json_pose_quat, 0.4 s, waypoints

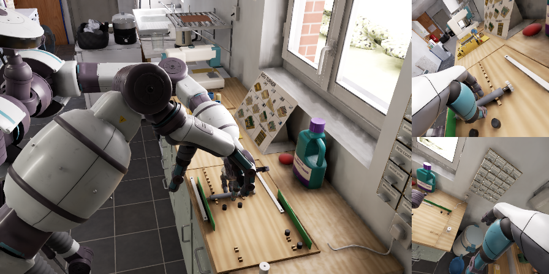R 621 -423 480, 0 0 -100, 100 0 0, 119, tips 21 -14 152, 30 130 154, 6 130 155. L 741 61 37, 0 0 -100, 21 -98 0, 29, tips 21 -33 153, 29 -83 155, 5 -83 154. Base. Camera 587 -962 922, 4 85 -52, 100 -4 1
{"right": {"position": [0.621, -0.423, 0.480], "rotation": [0.001, -0.707, -0.707, 0.000], "gripper": 0.119, "thumb": [0.021, -0.014, 0.152], "index": [0.030, 0.130, 0.154], "middle": [0.006, 0.130, 0.155]}, "left": {"position": [0.741, 0.061, 0.037], "rotation": [0.001, 0.994, 0.107, 0.001], "gripper": 0.029, "thumb": [0.021, -0.033, 0.153], "index": [0.029, -0.083, 0.155], "middle": [0.005, -0.083, 0.154]}, "base": [0.000, 0.000, 0.000]}

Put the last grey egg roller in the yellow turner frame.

{"right": {"position": [0.621, -0.423, 0.479], "rotation": [0.000, -0.707, -0.707, 0.000], "thumb": [0.021, -0.013, 0.152]}, "left": {"rotation": [0.001, 0.995, 0.102, 0.000], "gripper": 0.016, "thumb": [0.021, -0.040, 0.153], "index": [0.029, -0.075, 0.155], "middle": [0.005, -0.076, 0.154]}}
